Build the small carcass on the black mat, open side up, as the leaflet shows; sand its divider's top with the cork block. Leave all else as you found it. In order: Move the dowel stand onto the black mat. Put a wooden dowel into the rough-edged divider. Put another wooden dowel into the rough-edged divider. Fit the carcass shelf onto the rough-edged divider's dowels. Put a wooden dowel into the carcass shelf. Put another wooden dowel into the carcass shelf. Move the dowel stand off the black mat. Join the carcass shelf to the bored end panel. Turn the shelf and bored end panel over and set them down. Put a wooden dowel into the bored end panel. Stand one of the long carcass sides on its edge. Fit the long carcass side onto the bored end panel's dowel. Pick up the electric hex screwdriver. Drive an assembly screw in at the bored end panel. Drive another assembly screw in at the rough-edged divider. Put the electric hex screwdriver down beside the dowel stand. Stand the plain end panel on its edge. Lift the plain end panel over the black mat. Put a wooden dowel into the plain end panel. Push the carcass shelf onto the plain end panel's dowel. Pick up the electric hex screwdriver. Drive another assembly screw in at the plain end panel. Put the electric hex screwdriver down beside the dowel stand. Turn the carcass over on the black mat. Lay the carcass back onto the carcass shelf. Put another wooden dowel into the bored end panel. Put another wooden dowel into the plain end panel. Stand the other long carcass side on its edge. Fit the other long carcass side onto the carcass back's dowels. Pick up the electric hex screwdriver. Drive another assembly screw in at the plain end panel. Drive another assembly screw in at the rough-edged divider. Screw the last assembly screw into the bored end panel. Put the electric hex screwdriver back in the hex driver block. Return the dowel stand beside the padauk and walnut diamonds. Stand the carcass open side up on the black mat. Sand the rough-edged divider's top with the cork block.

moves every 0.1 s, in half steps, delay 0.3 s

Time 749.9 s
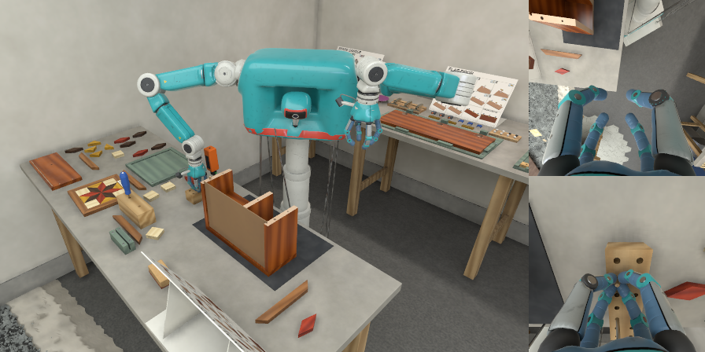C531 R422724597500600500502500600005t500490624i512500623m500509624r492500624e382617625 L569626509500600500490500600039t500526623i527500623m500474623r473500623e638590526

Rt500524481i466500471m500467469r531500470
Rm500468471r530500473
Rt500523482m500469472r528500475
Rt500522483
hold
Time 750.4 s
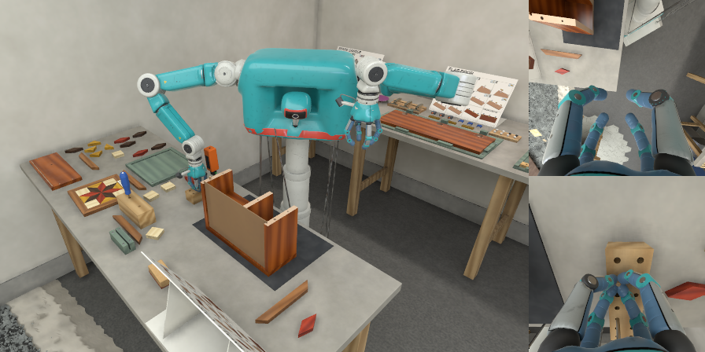C531 R422725597501600500502500600000t500493622i511500623m500506622r496500621e382617625 L569626509500600500490500600039t500526623i527500623m500474623r473500623e638590526

hold
R496496499
R494490498
R496470499i465500470m501468472r528500476
R499448496500502500500
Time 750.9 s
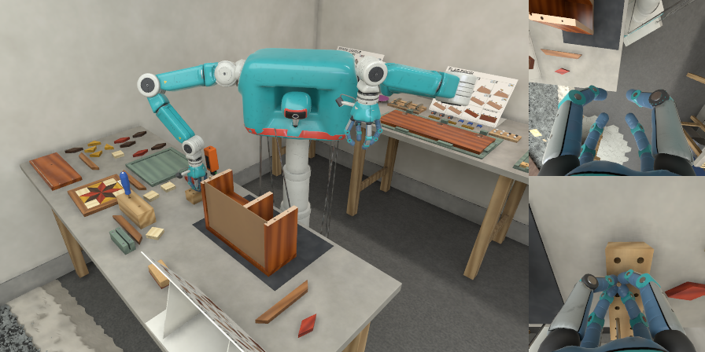C531 R422724597501600500502500600000t500493621i511500623m500506622r496500621e382617625 L569626509500600500490500600039t500526623i527500623m500474623r473500623e638590526

R508424475504512501500
R517404451506524502500m501469472
R523400434508532500500m501468472
R526406424510538501500t501522484m502468472
R527408418510540501500t501522483m502469472r527500477
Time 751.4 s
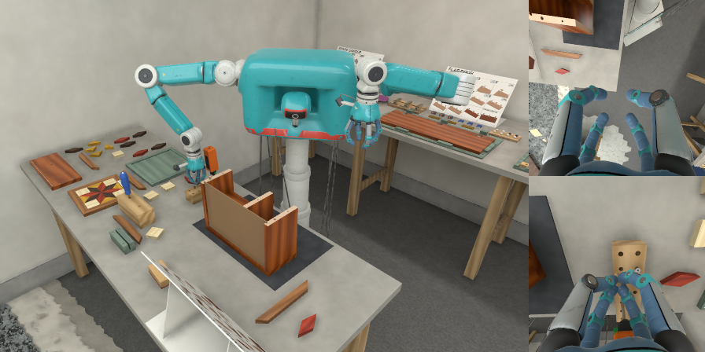C531 R423708592500600502511498599000t500493621i511500623m500506622r496500621e381606624 L569626510500600500490500600039t500526623i527500623m500474623r473500623e638590526

R527406418510540501500t501522483m502469472
R527408418511540499500t501522483i465500469m502469472
R527410418511540499500t501522484m502469472
R535416414510540501500t501521484m502468472e512498421 Le498500499
R544426410508540500500t501521484i464500468m502468471
